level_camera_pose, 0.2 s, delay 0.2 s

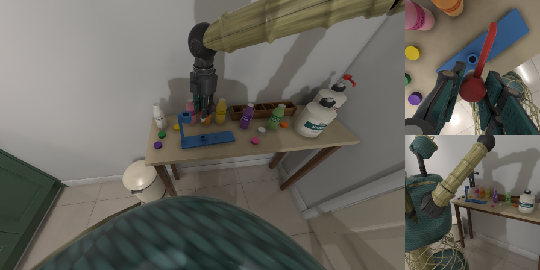R 3 340 436, 0 100 0, 72 0 -69, 29. Base. Camera 536, 0 75 66, 100 0 0
R501585359500600500572500431029 B500500500

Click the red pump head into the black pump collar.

R505561360499600499568500426000
